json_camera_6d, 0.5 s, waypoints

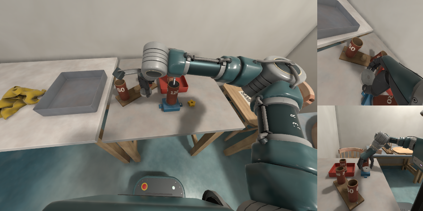R -61 -72 495, 0 61 79, -36 -74 57, 47, tips 15 13 124, 24 74 126, 7 76 125, -10 40 58, -21 40 53. Base. Camera 483, 0 -61 -79
{"arm": {"position": [-0.061, -0.072, 0.495], "rotation": [-0.933, 0.286, -0.220, -0.361, -0.736, 0.572], "gripper": 0.047, "thumb": [0.015, 0.013, 0.124], "index": [0.024, 0.074, 0.126], "middle": [0.007, 0.076, 0.125], "ring": [-0.010, 0.040, 0.058], "little": [-0.021, 0.040, 0.053]}, "base": [0.000, 0.000, 0.000]}

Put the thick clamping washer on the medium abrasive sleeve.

{"arm": {"position": [-0.022, -0.135, 0.419], "rotation": [-0.933, 0.286, -0.220, -0.361, -0.735, 0.574], "gripper": 0.032, "thumb": [0.016, 0.032, 0.122], "index": [0.023, 0.063, 0.124], "middle": [0.006, 0.068, 0.123], "ring": [-0.010, 0.042, 0.057], "little": [-0.021, 0.041, 0.052]}, "base": [0.000, 0.000, 0.000]}
